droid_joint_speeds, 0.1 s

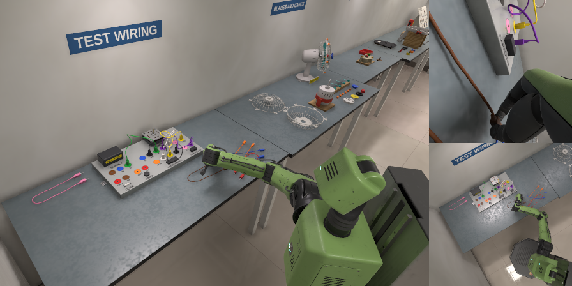R joints 11 57 100 -108 25, 386 -601 29, -52 -46 -72, 64 -77 2, 0, tips 15 37 124, 17 59 125, 7 44 64, -10 43 56. Torso joints 486. Base. Camera 369 490 957, 3 -80 -61, -99 -10 9

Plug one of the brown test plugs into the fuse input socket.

[0.19, 0.26, 0.44, -0.15, -0.05, 1.00, 0.000, 0.000, 0.000, 0.000, 0.000, 0.000, 0.000, 0.010, -0.005, 0.000, 0.000, 0.000, 0.000, 0.000, 0.000, 0.00]
